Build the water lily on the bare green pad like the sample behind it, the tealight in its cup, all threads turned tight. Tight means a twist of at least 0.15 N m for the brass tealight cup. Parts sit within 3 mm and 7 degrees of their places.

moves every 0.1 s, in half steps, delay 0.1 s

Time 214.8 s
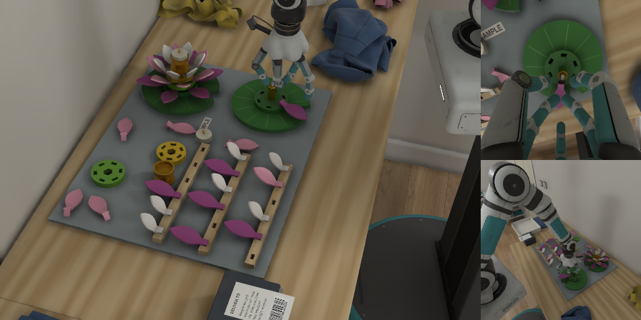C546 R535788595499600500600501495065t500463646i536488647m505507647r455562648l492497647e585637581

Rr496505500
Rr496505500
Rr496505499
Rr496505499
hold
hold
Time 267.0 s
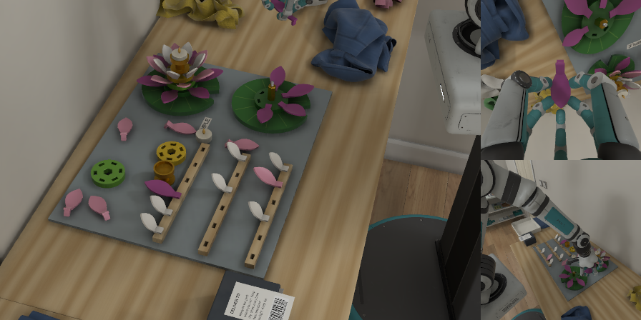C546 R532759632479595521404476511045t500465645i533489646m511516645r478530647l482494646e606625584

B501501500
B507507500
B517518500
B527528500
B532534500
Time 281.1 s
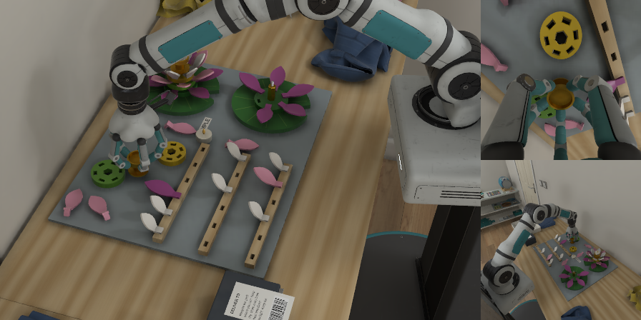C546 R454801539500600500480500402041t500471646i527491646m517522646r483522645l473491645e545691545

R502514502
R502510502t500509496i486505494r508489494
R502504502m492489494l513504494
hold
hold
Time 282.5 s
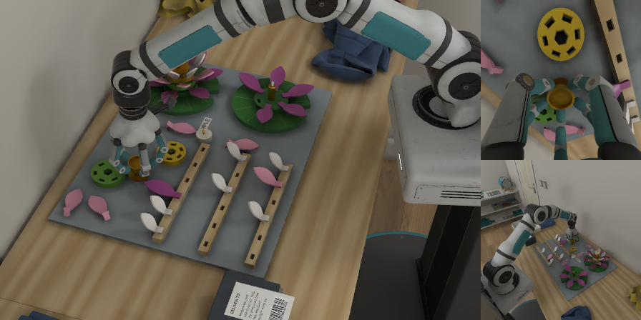C546 R454803539500600500480500402045t500469646i529491646m518524646r482524646l471491646e545692545

Rt500499500i502499500
Rt500499500i502499500m501502500r499502500l498499500
R502492502t500499500i502499500l498499500
R502484502m501502500
R502476500t500499501r499502501l498500501
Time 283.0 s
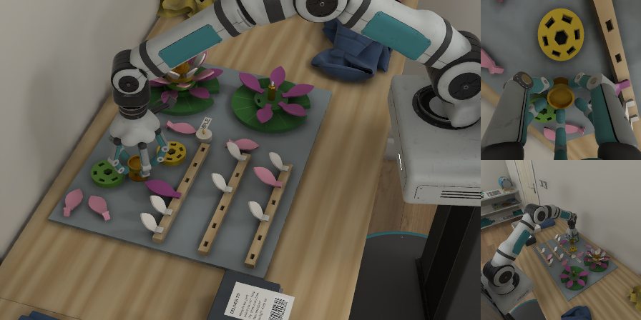C546 R454802539500600500480500402052t500466646i532489646m520527646r480527646l468489646e545691545

R504472500500504502500t500499501
R511476491500522504500
R520486478501546508500i501500500
R527494467499562512500
R533498463499572514500
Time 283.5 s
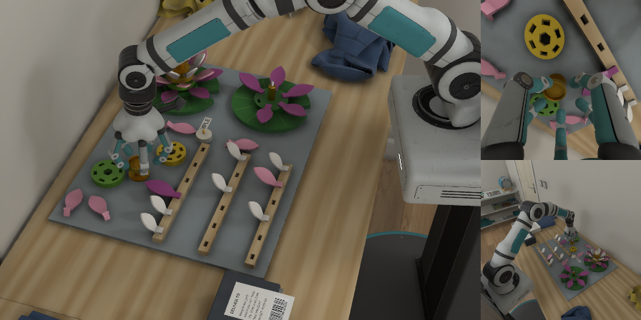C546 R458797535494600501452498412054t500465647i533489646m521528646r479528647l466489647e550684542

R535498463497576514500
R533498463495576516500
R533498463493576517500
R526498472493558513500
R515498485497532506500
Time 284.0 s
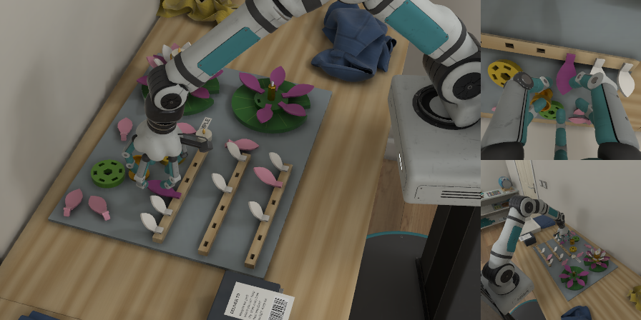C546 R466797525482598506409485461054t500465647i534489646m521528646r479528647l466489647e558676537

R508498495498514502500
hold
hold
Rt500494500i505498501m497497501r499501500l503501500
Rt500492500i507497501m495493501l509503500
hold
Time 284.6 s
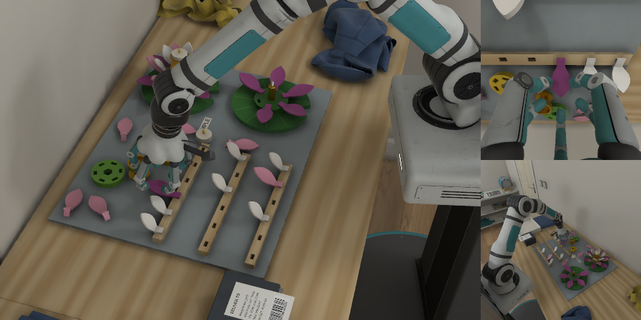C546 R466797524481598506407484467055t500464647i534489646m520528646r479529647l467489647e559675537

Ri504499500
hold
hold
hold
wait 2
R498510504
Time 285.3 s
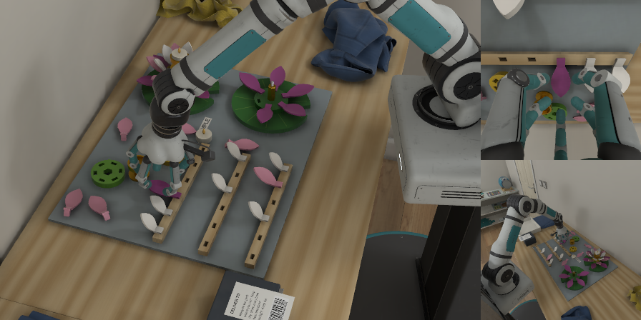C546 R466797524481598506407484467055t500457647i541487647m516521647r478529647l475492647e559675537

R496520504498502500500
R496524504
R498522502
R500518502
R498512502
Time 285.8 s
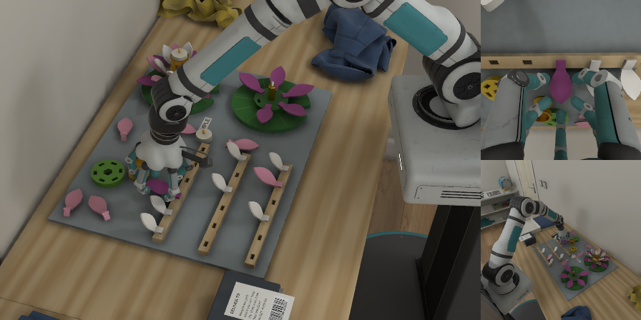C546 R465803524482598505407484468055t500457647i541487647m516521647r478529647l475492647e556678536

hold
R502502502
R502500502
hold
hold
hold
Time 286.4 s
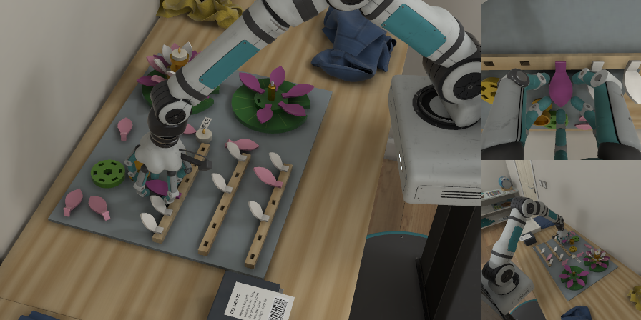C546 R465805524481598505407484468055t500457647i541487647m516521647r478529647l475492647e555680536

Rt500506500i494502500m496495500l505502500
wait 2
Rt500503500
Rt500504499i496501499m499497498l503500499
Rt500505498i494501498m498496497l504500499
Rt500506498i493501498m498495497l505500498
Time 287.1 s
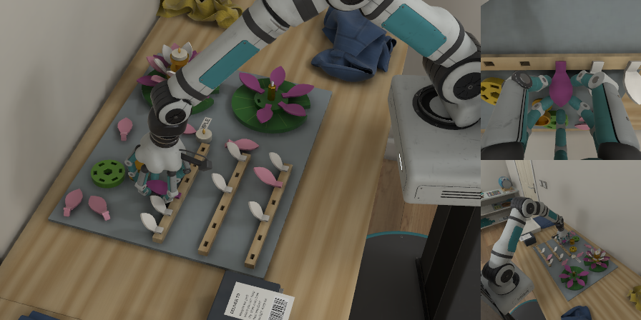C546 R465805524481598505407484468048t500462647i537489647m512518647r478529647l479494647e555680536

Rt500507498i493501498m497495497l506500498
Rt500506498i492500498m497495497l506500497
Rl506500497
hold
hold
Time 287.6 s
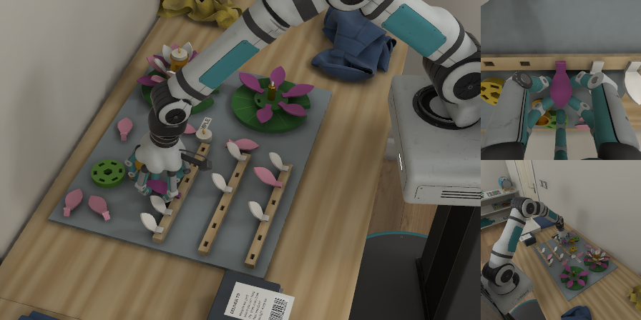C546 R465805524481598505407484468046t500464646i534489646m512516646r478529647l481494646e555680536

R502486502
R502470502
R505452506500498500500
R509442513500496500500
R523452536500492502500
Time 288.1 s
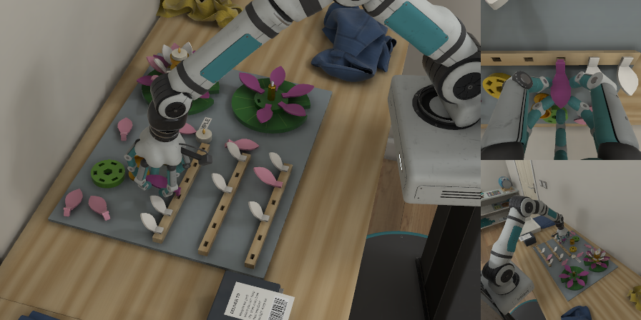C546 R465798525481598505407484467045t500465646i533489646m511516646r478529647l481494646e559675538

R538470561500486502500
R554486585498480502500
R566494602498476502500
R570498610500476504500
R570500608500476504500
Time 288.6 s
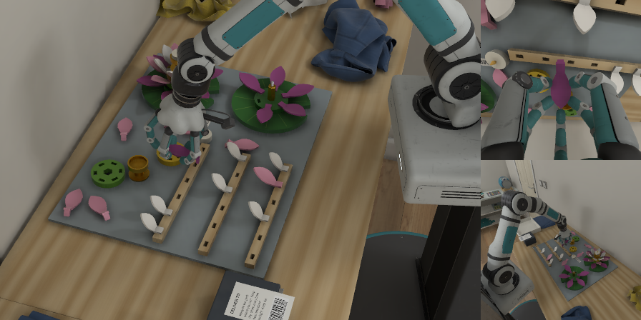C546 R478792545478598501414481452045t500465646i533489646m511516646r478529647l482494646e571664549

R570500608500474504500
R570498610500474504500
R570498610500474504500
R570500608500474504500
R568504602503474506500
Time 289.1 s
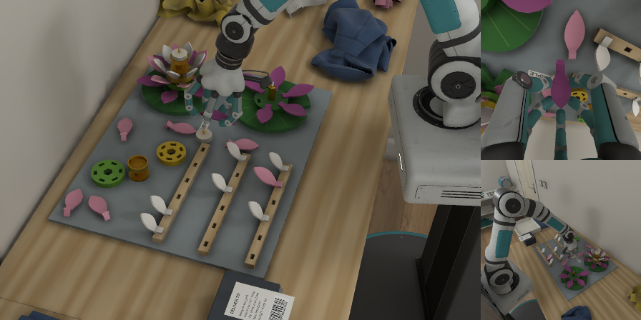C546 R497792575474596495429477433045t500465646i533489646m511516646r478529647l482494646e583659561

R561508595503476506500
R547512572502482504500
R530514545502488502500
R516508521
R507502505
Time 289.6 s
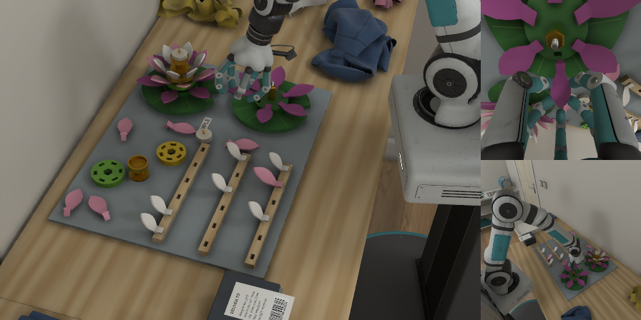C546 R509795594471595491442475422045t500465646i533489646m511516646r478529647l482494646e586659568

hold
hold
hold
hold
hold
R500498498
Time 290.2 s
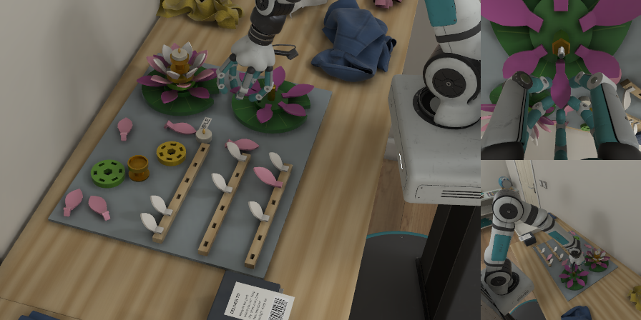C546 R510795595472596491442476422045t500465646i533489646m511516646r478529647l482494646e586658568

hold
R502498500
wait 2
R504502500502500496500
R504506500503500494500
R502506500504500496500
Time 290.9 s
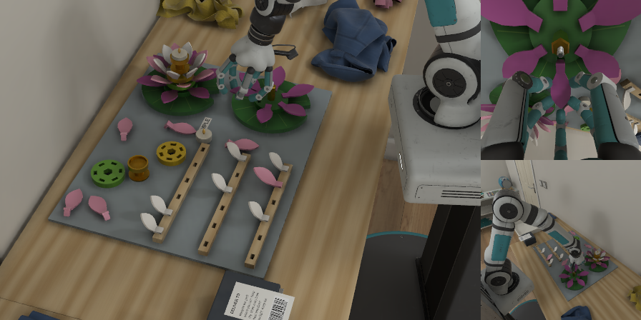C546 R510796594474596492442478422045t500465646i533489646m511516646r478529647l482494646e585659568

R500504500
R498506498
R498508498
R500506500
R502504502
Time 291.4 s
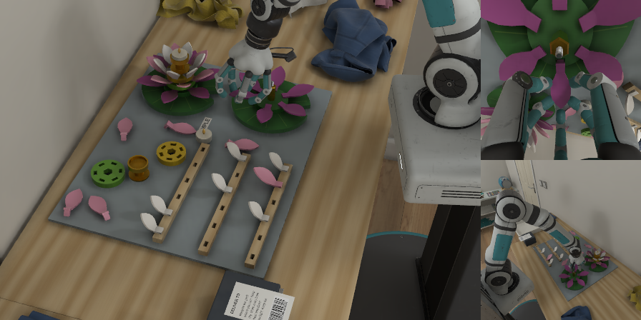C546 R509798594475597493441479422045t500465646i533489646m511516646r478529647l482494646e584660568

hold
R502498500
hold
hold
R502504500
R502508500
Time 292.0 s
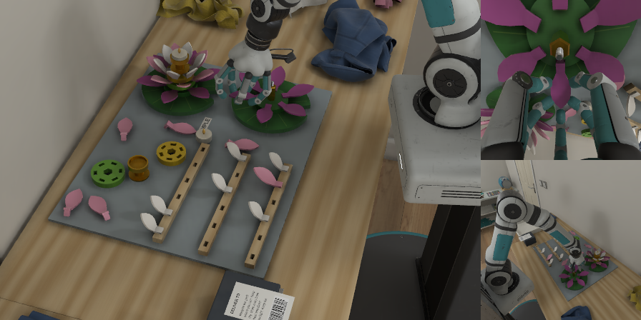C546 R509798594475597494441479422045t500465646i533489646m511516646r478529647l482494646e583660568

R502508500
R502506500
hold
R502502502
hold
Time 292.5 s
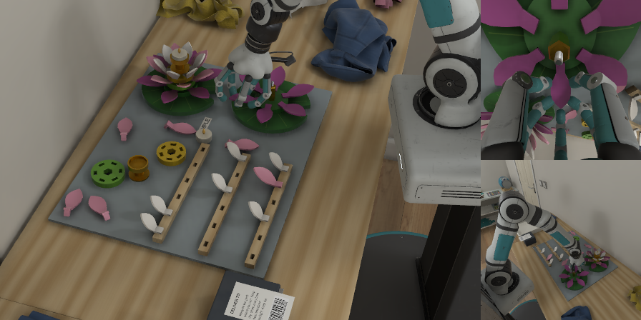C546 R509801594475597493441479422045t500465646i533489646m511516646r478529647l482494646e582661569

hold
hold
Rt500490500i511497500m505507500l492497500
Rt500484499i510497499m505507499l492497499
Rt500481499
Rt500496500i505498500m503504500l495499500
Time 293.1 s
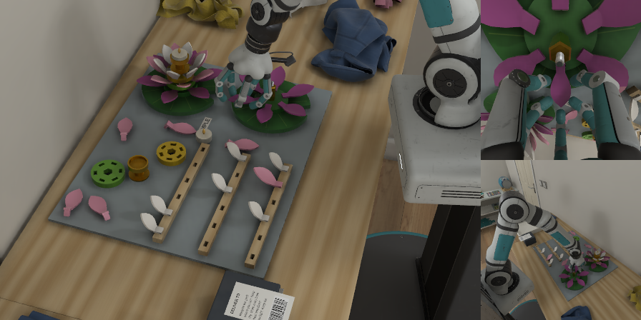C546 R509801594475597493441479422056t500454646i540486646m515521645r478529647l476492645e582661569

Rt500505501i501500501m501500501l499500501
Rt500509501i499501501m500499502
Ri498501501l501501501
Rm499499501
hold
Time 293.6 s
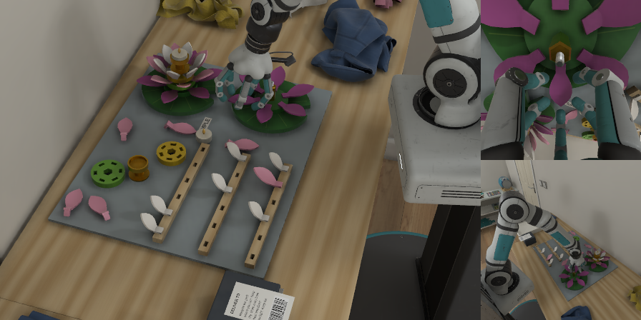C546 R509801594475597493441479422056t500456646i542486646m516522646r478529647l474491646e582661569

hold
R504486500t500503500i497501500m508511500r498503500l487496500
R506470499t500499500i501500500m510514500r496506500l484494500
R495448490500500498500t500495500i504499500m511515500r494508500l483494500
R476432478500502496500t500491500i508498500m509512500r494509500l486495500
R448438457499504494500r495507500
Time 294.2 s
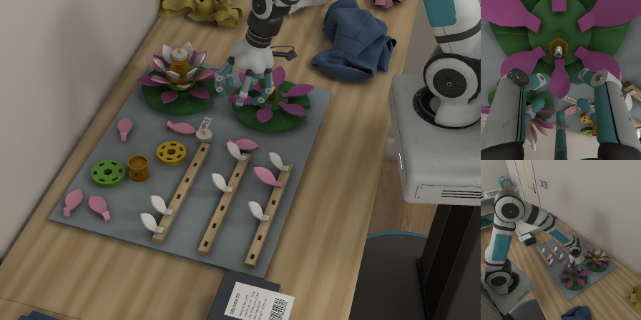C546 R509795593475597493441480422069t500456646i541486647m524533647r475534647l461487646e586658567

R422456439501504492500
R407478428501504490500i502499500
R403492423501506490500
R401498423501508492500
R401498423501506492500
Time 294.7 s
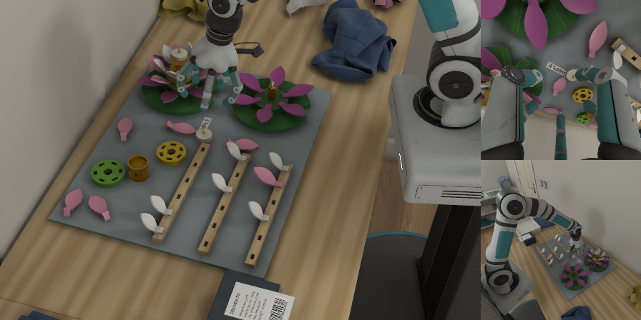C546 R485785575484599496436487425085t500450646i548485647m530541647r470541647l452484646e573663558

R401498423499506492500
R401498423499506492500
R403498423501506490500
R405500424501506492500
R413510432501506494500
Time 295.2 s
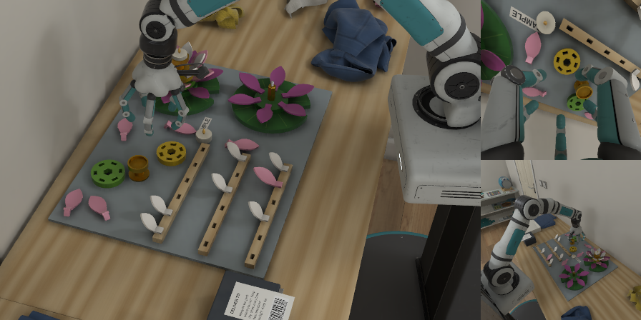C546 R458785553494600498430495429085t500450646i548484647m530541647r470541647l452484646e552681550

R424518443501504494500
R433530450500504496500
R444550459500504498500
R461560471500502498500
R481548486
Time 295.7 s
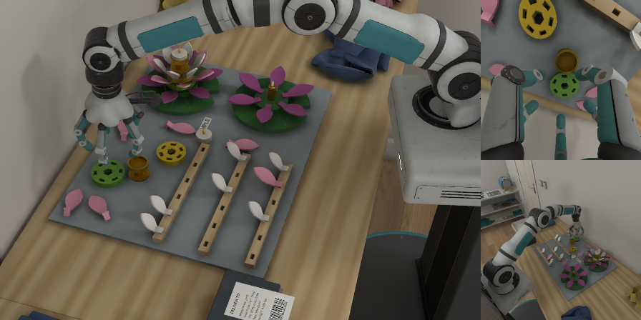C546 R439795539500600500427500432085t500450646i548484647m530541647r470541647l452484646e537708544

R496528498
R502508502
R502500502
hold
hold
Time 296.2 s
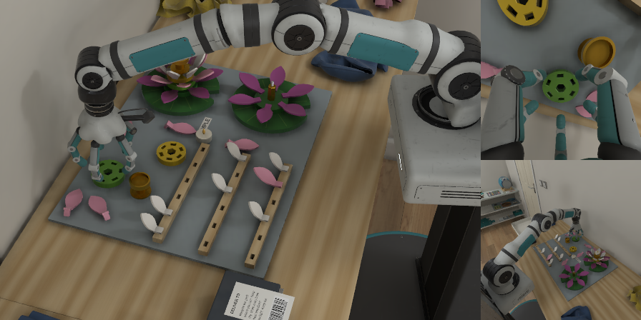C546 R437800537500600499427500432085t500450646i548484647m530541647r470541647l452484646e536710544

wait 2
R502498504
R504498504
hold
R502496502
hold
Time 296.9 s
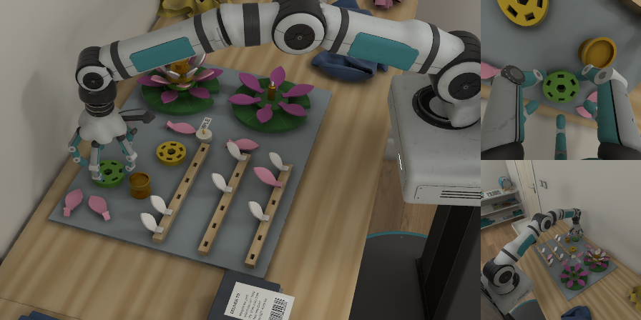C546 R438801538500600499427499432085t500450646i548484647m530541647r470541647l452484646e536710544

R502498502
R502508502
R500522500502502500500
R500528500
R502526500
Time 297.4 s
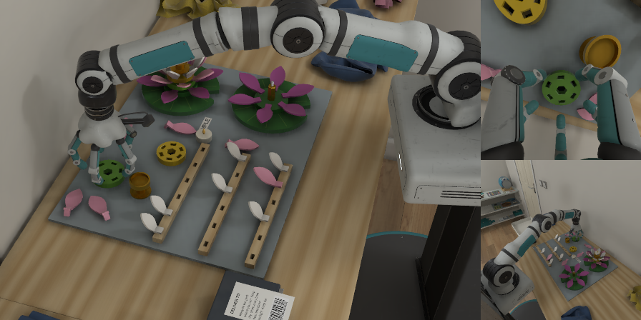C546 R437805538500600500426500432085t500450646i547484647m530541647r470541647l452484646e535713544

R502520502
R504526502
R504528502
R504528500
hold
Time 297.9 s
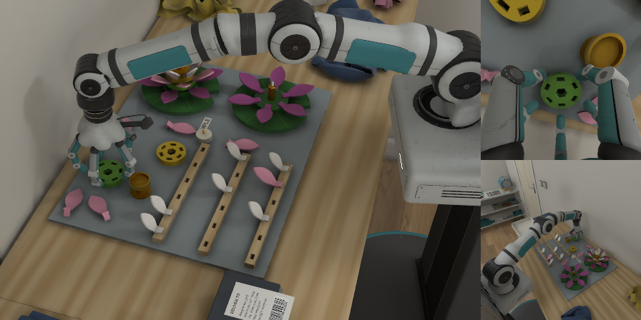C546 R437805538502600498427500432085t500450646i547485646m530541647r470541647l452484646e534717544

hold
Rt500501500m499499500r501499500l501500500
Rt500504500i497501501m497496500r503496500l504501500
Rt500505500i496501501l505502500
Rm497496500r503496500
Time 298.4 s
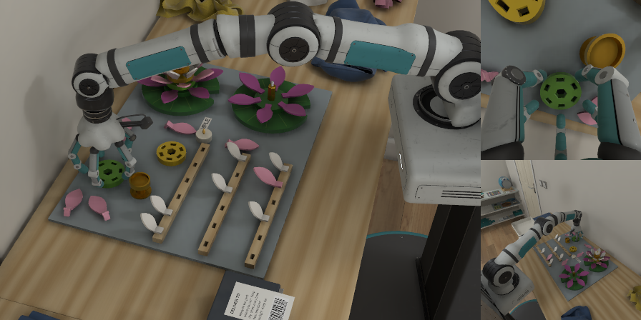C546 R437806537503600498427501432079t500453646i546485646m528538647r472538647l455485647e534718544

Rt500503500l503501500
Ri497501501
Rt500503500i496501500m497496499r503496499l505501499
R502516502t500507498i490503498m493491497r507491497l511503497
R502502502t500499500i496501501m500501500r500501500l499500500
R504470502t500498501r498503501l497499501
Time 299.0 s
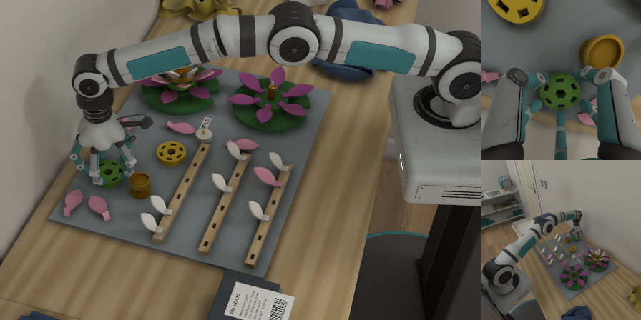C546 R438806537503600498427501432067t500458646i543486645m524533646r476533646l461487646e534718544

R509428505r496506502l494498502
R528408522502502504500r498502501l497499501
R552414537500506502500i501500500r499501500
R573432552500510500500
R590454560500510498500
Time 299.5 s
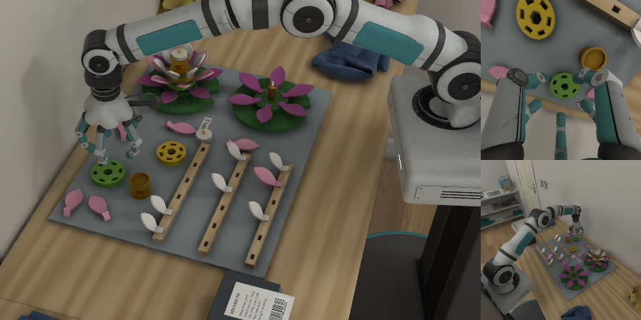C546 R443790542499600500425500434073t500456647i542486647m526536647r474536647l458486647e541698546

R600474565500512498500
R605490571500512500500
R607498575500512498500
R607500575500512498500
R607500573500512498500
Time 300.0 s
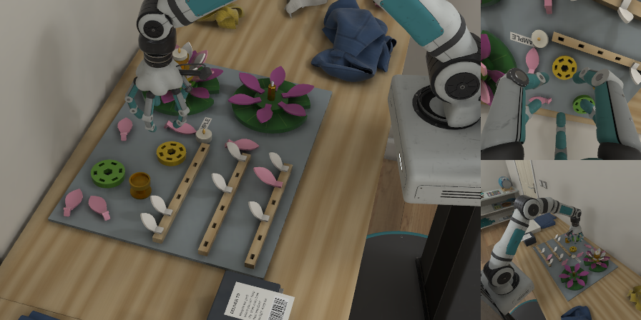C546 R472783562499600500418499443073t500456647i542486647m526536647r474536647l458486647e564670555

R607500571500514498500
R607500573500514498500
R607500573500512498500
R607498573500512498500
R605498573502512498500
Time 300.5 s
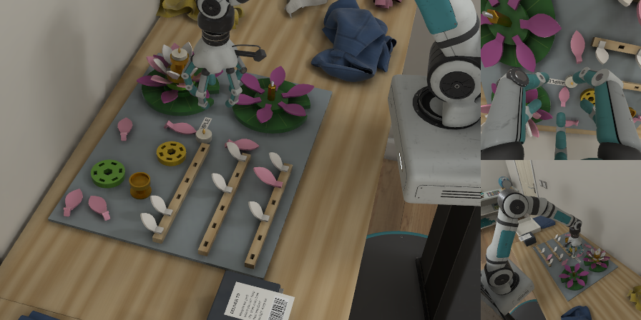C546 R501783581500600499411499454073t500456647i542486647m526536647r474536647l458486647e582659560

R603502571502512500500
R601508567500512500500
R584510557500510498500
R560512541502506498500
R534510523502504498500
